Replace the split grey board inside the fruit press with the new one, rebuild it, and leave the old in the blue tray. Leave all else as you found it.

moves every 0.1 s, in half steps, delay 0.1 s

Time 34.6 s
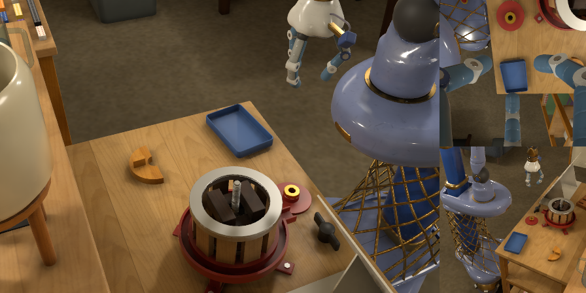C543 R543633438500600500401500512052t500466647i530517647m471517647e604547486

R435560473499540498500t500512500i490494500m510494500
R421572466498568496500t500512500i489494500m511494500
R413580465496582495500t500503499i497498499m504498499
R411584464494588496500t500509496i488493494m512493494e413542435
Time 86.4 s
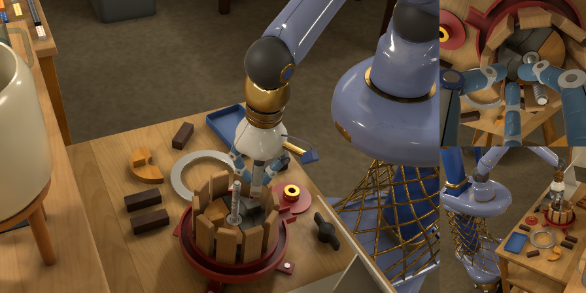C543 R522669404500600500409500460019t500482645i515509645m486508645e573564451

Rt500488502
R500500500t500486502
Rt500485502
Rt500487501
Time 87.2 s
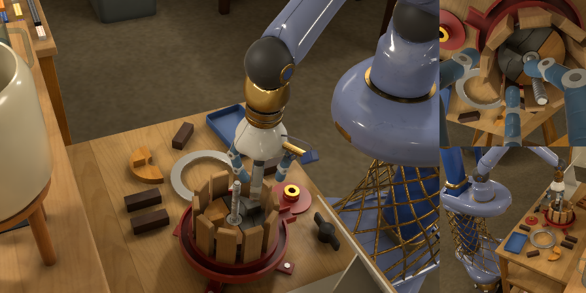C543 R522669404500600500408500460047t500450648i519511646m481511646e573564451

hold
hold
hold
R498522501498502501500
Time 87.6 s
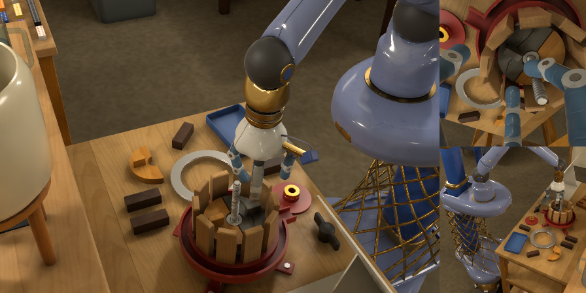C543 R522669404500600500408500460052t500442646i519511646m481511646e573564451

R498546501
R497558499
R500560500
R500548500
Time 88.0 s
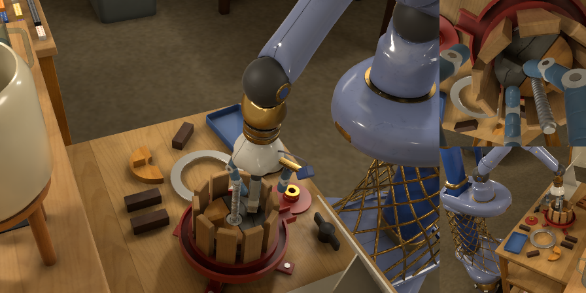C543 R522679404500600500408500461053t500442646i519511646m481511646e571567449

R500532500
R500516500
hold
hold
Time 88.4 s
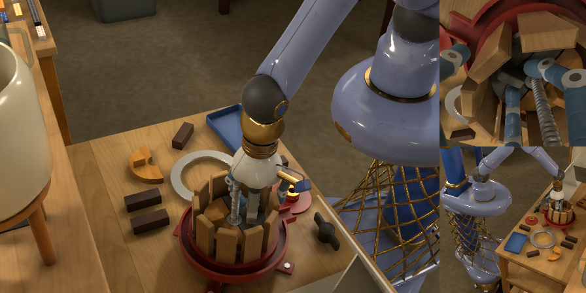C543 R522685404500600500408500461053t500442646i519511646m481511646e568571446

hold
Ri495497501m505497501
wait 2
Ri495497499m505497499
hold
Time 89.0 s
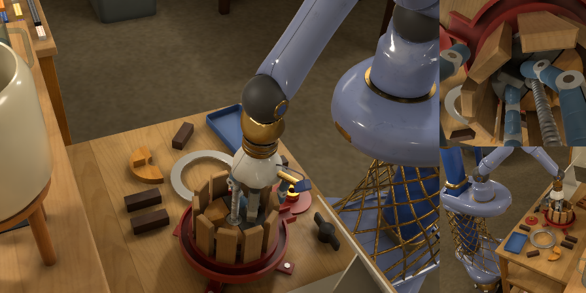C543 R522685404500600500408499461046t500442646i515509648m485509647e568571446

hold
Rm503499499
Ri497499499m504498499
Ri496498499m505498499
Ri494498498
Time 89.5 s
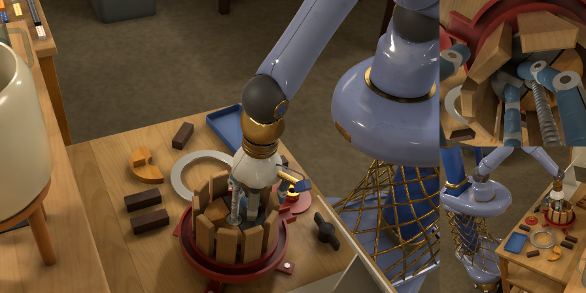C543 R522685404500600500408499461042t500442646i513507647m487507647e568571446

Rm505499498
Ri493499497
R501498502
R501484502
R500462500
R500430500
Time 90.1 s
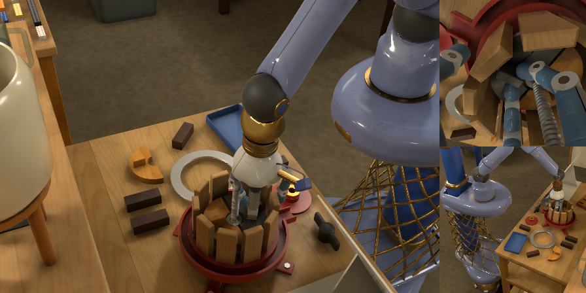C543 R522684404500600500408500461041t500442646i512506647m488506647e569570447

R498404501
R499390503
R500390509
R501416539
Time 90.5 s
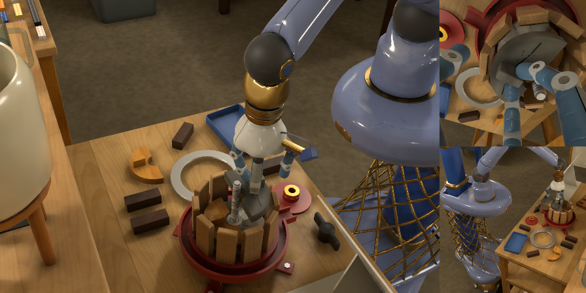C543 R522665404499600499408499460041t500442646i512506647m488506647e574563453

R499456575
R500502595501498497500
R500536606501494497500
R501550607502494499500
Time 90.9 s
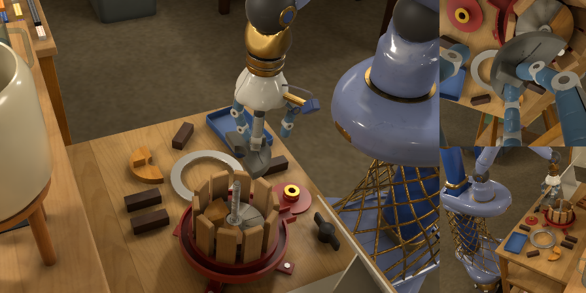C543 R522653416499600499408499460041t500442646i512506647m488506647e580556463

R501550607500494500500
R501550607500494500500
R501552607502494499500
R500550606502494499500
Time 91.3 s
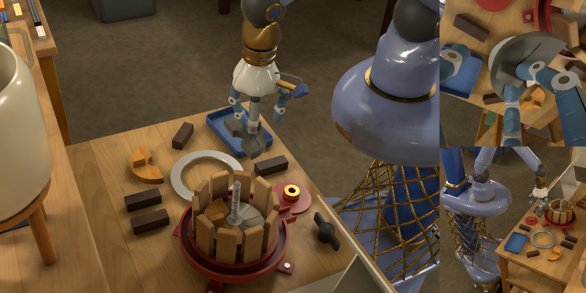C543 R521665440500600498410499456041t500442646i512506647m488506647e579554471

R501550607502494499500
R501550607
R500550606501496502500
R502550605501494502500
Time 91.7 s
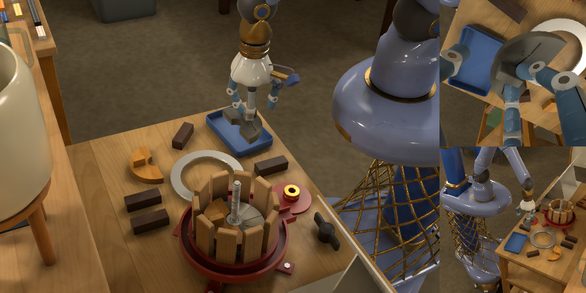C543 R521678466500600499412500452041t500442646i512506647m488506647e574555477

R501548598
R502542576502498499500
R501534546
R500520520
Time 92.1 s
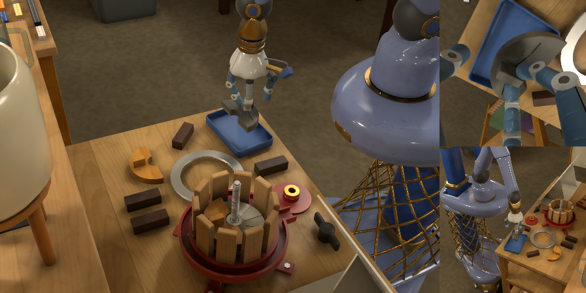C543 R521688487500600499414500449041t500442646i512506647m488506647e566558485

hold
R500498500
hold
hold
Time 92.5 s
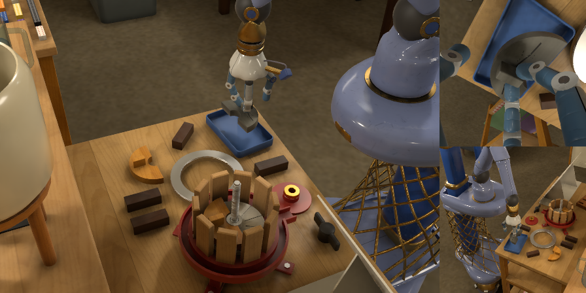C543 R521691490500600500414500449041t500442646i512506647m488506647e563559486

hold
R491524500
R484548499
R488554499500498500500
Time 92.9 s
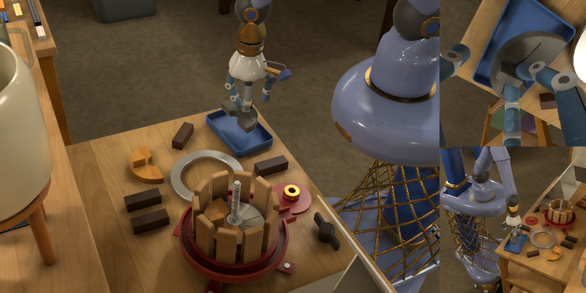C543 R521693490500600500414500449041t500442646i512506647m488506647e561561486

R497546499
R500534500
R500522500
R500510500
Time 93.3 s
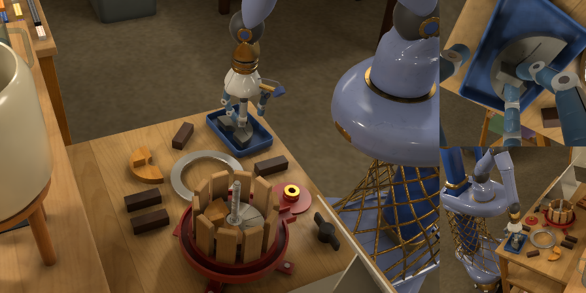C543 R519704490500600500414500448041t500442646i512506647m488506647e553567486

R500502500
hold
hold
Ri505503499m495503499
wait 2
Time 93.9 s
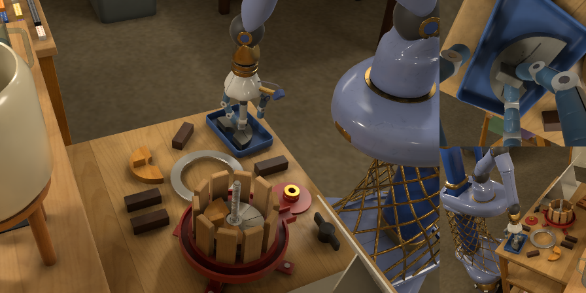C543 R519705490500600500414500448041t500442646i512506646m488506647e552568486

R500500500i506503501m496503501
Ri503502501m498502501
hold
hold
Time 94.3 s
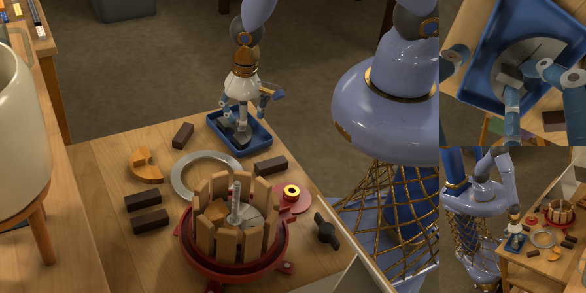C543 R519705490500600500414500448051t500442646i519510646m482510647e552568486

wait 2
R497472499
R490448493500506500500
R461458478500532500500
R431480461500564500500e491516442
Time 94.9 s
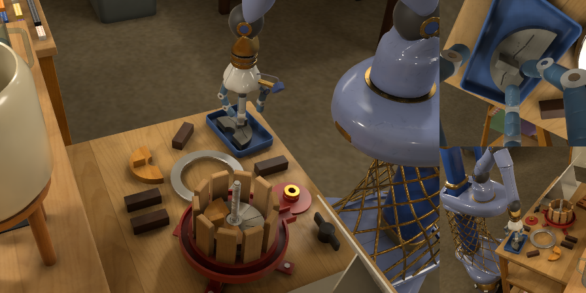C543 R518699489500600500414500450051t500442646i519510646m482510647e556565485

R431492459500586500500e483526435
R441492463500600500500e486526440
R448494469501606502500e487528442
R449496471503606501500e487530444
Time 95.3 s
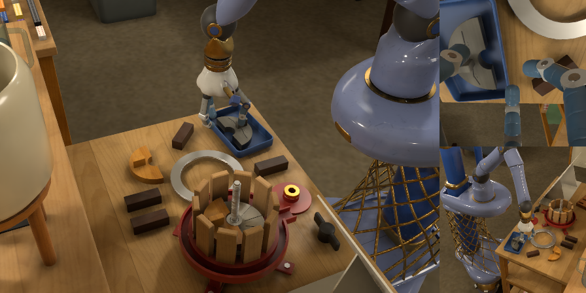C543 R503696480500600499402500520051t500442646i519510646m482510647e553569473

R448494469501608502500e488534446
R448494469501608502500
R449496471501606502500
R449496471501608502500
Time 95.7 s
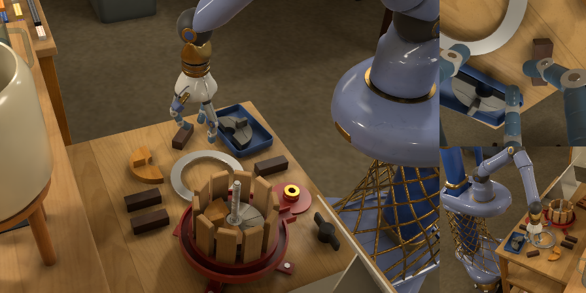C543 R491694473501600500449500586051t500442646i519510646m482510647e550577460

R449494471501606502500
R449494471501606502500
R448496469501608502500
R447496467499608503500
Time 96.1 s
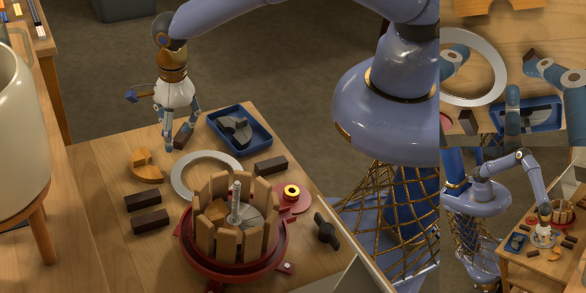C543 R480693466501600500528500596051t500442646i519510646m482510647e547588451

R442494465499606503500
R438494465501596502500
R440496466501564502500
R452496472499532503500
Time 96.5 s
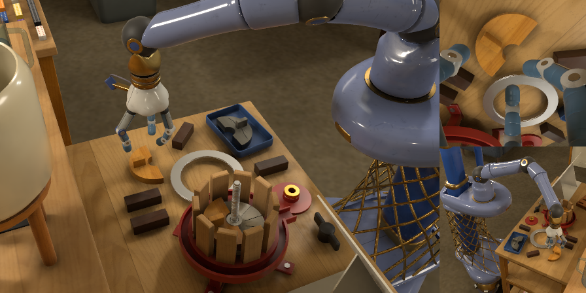C543 R466692458501600500586499552051t500442646i519510646m482510647e542601447

R473496484499514503500
R491498495
hold
hold
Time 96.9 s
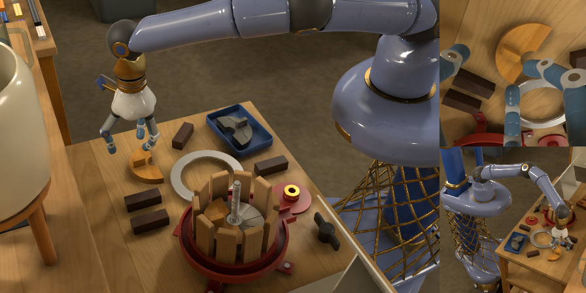C543 R461691454500600500590500543051t500442646i519510646m482510647e539606448

hold
R498518501
R496538500500498500500
R496552500
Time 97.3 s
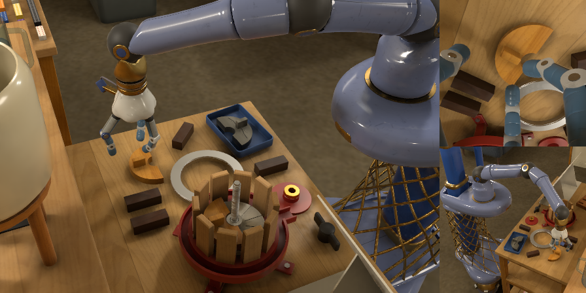C543 R461694454500600500590500543051t500442646i519510646m482510647e539607449

R497552499
R500542500
R500528500
R500512500
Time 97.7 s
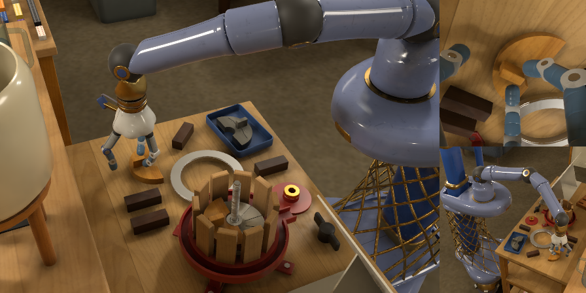C543 R461705454500600500590500544051t500442646i519510646m482510647e536613449

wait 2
R500500500
Ri495498501m505497500
hold
Ri495497500m506497499
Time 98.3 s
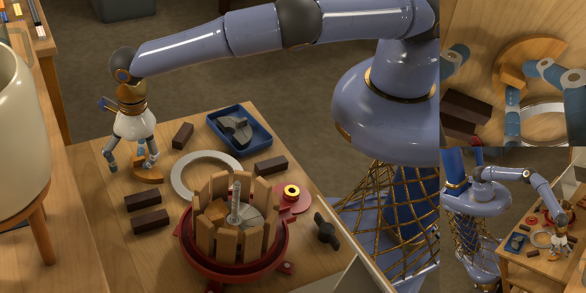C543 R461706454500600500590500544050t500442646i518510647m483510647e536614449

Ri496498499
Rm502499500
Rm502499500
Ri496498499m503499500
Ri495497499m504499499
Ri494497499m505499499
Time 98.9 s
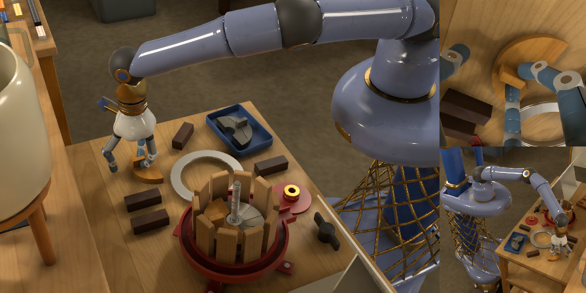C543 R461706454500600500590500544042t500442646i513508647m487507647e536614449

Ri493497498
Rm505499498
Ri493498496m506500497
hold
